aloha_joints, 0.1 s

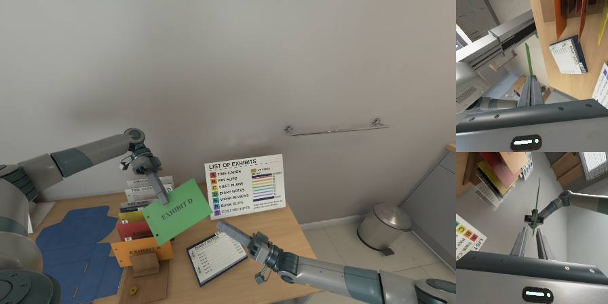R joints 53 20 -107 91 -130 -42 -129, 463 184 282, 7 95 29, -65 -18 73, 24. L joints 52 70 -59 89 130 -97 -42, 447 388 335, -40 -71 -59, 68 20 -70, 1. Torso joints 912. Base. Camera 137 34 853, 75 29 -59, 36 -93 0
[0.900, 1.221, -1.036, 1.557, 2.274, -1.687, -0.739, 0.01, 0.922, 0.352, -1.870, 1.590, -2.267, -0.735, -2.260, 0.19, 0.912, 0.000, 0.000, 0.000]

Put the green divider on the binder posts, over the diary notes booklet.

[0.899, 1.222, -1.036, 1.560, 2.274, -1.685, -0.737, 0.00, 0.926, 0.342, -1.858, 1.596, -2.281, -0.737, -2.280, 0.19, 0.912, 0.000, 0.000, 0.000]
